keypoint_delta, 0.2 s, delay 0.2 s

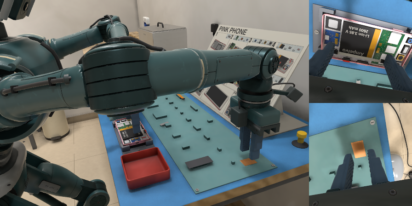R 194 339 458, 0 100 0, 27 0 -96, 25. L -93 328 622, 0 100 1, -31 -1 95, 83. Base. Camera 376, -3 40 92, 100 9 0

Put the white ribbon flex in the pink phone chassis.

R500500500 L483507488501499494498499503 B500500500
